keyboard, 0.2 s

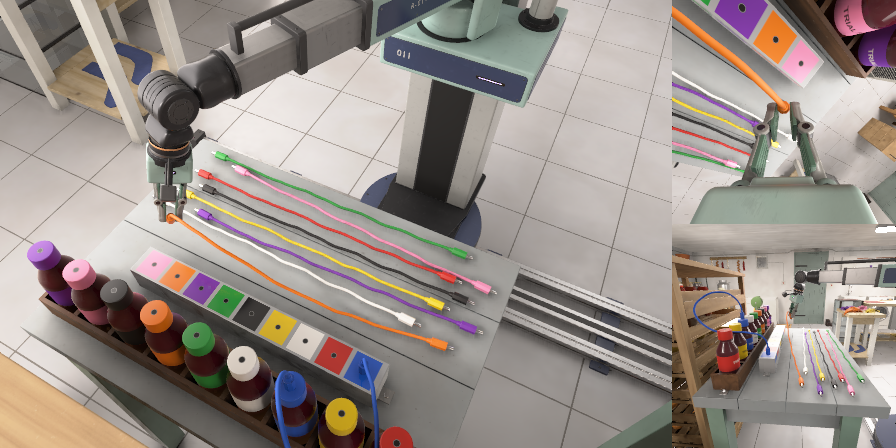R -303 727 576, -21 96 -18, -95 -24 -21, 15. Base. Camera 1666, -1 80 60, 100 1 0

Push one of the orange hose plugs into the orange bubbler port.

> d6 f2 s20 k10 e6 l5 x15
